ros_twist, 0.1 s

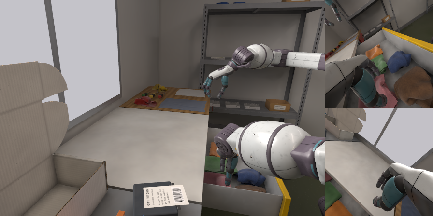R 743 -237 992, 10 2 -99, 97 20 10, 32, tips 21 32 153, 30 84 155, 6 84 155. L 668 111 735, 0 0 -100, -2 100 0, 67, tips 21 -14 153, 30 -102 155, 6 -102 154. Base. Camera 769 898 1273, 22 -92 -31, -97 -23 1

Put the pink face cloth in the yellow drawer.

right_twist: {linear: {x: 0.000, y: 0.000, z: 0.000}, angular: {x: 0.00, y: 0.00, z: 0.00}}
right_gripper: {position: 0.032}
right_thumb: {thumb_x: 0.000, thumb_y: 0.000, thumb_z: 0.000}
right_index: {index_x: 0.000, index_y: 0.000, index_z: 0.000}
right_middle: {middle_x: 0.000, middle_y: 0.000, middle_z: 0.000}
left_twist: {linear: {x: -0.002, y: -0.010, z: -0.047}, angular: {x: 0.00, y: 0.00, z: 0.00}}
left_gripper: {position: 0.060}
left_thumb: {thumb_x: 0.000, thumb_y: -0.012, thumb_z: 0.000}
left_index: {index_x: 0.000, index_y: 0.011, index_z: 0.000}
left_middle: {middle_x: 0.000, middle_y: 0.000, middle_z: 0.000}
cmd_vel: {linear: {x: 0.000, y: 0.000}, angular: {z: 0.00}}
